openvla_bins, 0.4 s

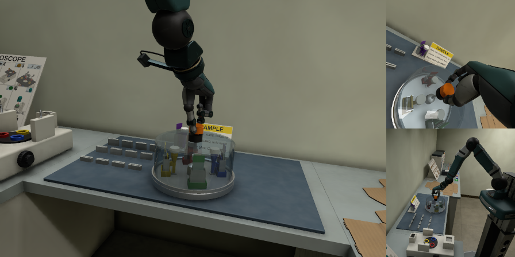R 7 -6 657, -7 96 26, 62 -16 77, 14, tips 7 27 125, 22 67 126, 6 44 70. Base. Camera 313, 7 -96 -26

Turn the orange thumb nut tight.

128 128 128 128 128 128 45 128 118 130 124 138 130 128 128 128 128 128 128
